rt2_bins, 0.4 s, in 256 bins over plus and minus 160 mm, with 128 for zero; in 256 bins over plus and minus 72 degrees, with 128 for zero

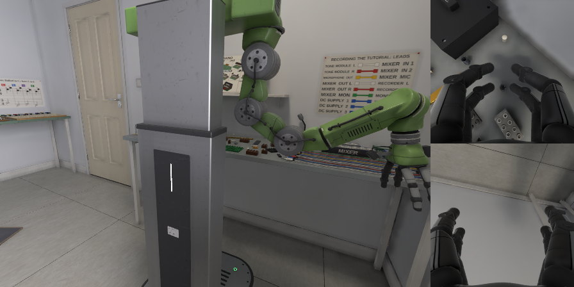R 64 -649 841, -1 -20 -98, 98 21 -5, 126, tips 18 -74 147, 18 74 147, -18 74 147, -18 -74 147. L 730 451 869, 46 45 -77, 70 -71 0, 25, tips 19 21 147, 18 -21 147, -18 -20 147, -18 20 147. Base. Camera -646 -374 1107, 88 41 -24, 43 -90 2

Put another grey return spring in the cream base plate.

0 128 128 128 128 128 128 0 128 128 128 128 128 128 128 128 128 128 128 128 135 122 116 126 130 128 204 128 128 128 128 128 128 128 128 128 128 128 128 128 128 128
